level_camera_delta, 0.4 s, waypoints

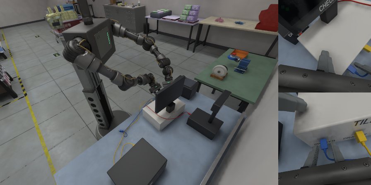R 150 826 840, 47 68 -56, -77 0 -64, 36. L 228 754 794, 7 69 -72, -89 36 26, 0. Base. Camera 871, -4 67 74, 100 6 0

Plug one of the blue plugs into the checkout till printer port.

R486483508509493501500 L498495507502500500500 B500500500
